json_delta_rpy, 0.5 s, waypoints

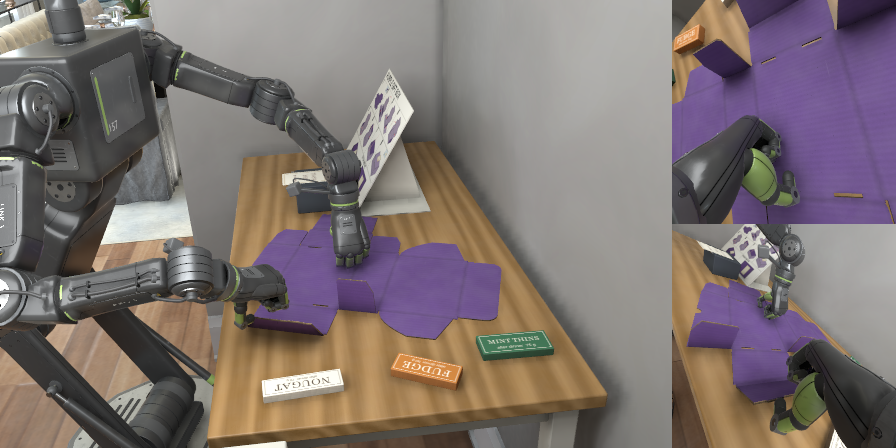R 440 -251 62, 1 26 -96, 63 75 21, 13, tips 14 15 108, 20 42 63, 6 44 74, -10 40 66, -21 39 60. L 519 39 -2, -15 44 -89, -32 83 46, 8, tips 16 -18 107, 21 -42 63, 7 -40 70, -10 -40 66, -22 -39 60. Base. Camera 784 -1136 701, -20 87 -45, 98 20 -6

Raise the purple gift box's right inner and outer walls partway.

{"right": {"position": {"x": -2.6, "y": -40.1, "z": -36.0}, "rotation": {"roll": -9.5, "pitch": 1.0, "yaw": 0.2}, "grip": 0.09, "thumb": {"thumb_x": 2.5, "thumb_y": 2.8, "thumb_z": -0.8}, "index": {"index_x": 0.0, "index_y": 0.0, "index_z": -0.1}, "middle": {"middle_x": 0.2, "middle_y": 0.0, "middle_z": 0.3}, "ring": {"ring_x": -0.1, "ring_y": 0.0, "ring_z": 0.1}, "little": {"little_x": 0.8, "little_y": 0.0, "little_z": 0.1}}, "left": {"position": {"x": -4.5, "y": 1.1, "z": -10.0}, "rotation": {"roll": 1.3, "pitch": 1.6, "yaw": -0.5}, "grip": 0.10, "thumb": {"thumb_x": 0.1, "thumb_y": 0.5, "thumb_z": -0.1}, "index": {"index_x": 0.0, "index_y": 0.1, "index_z": 0.8}, "middle": {"middle_x": -0.9, "middle_y": -4.4, "middle_z": 4.4}, "ring": {"ring_x": 0.1, "ring_y": 0.0, "ring_z": -0.8}, "little": {"little_x": 0.5, "little_y": 0.2, "little_z": -0.9}}, "base": {"forward": -0.3, "left": 0.3, "turn_left": 0.0}}
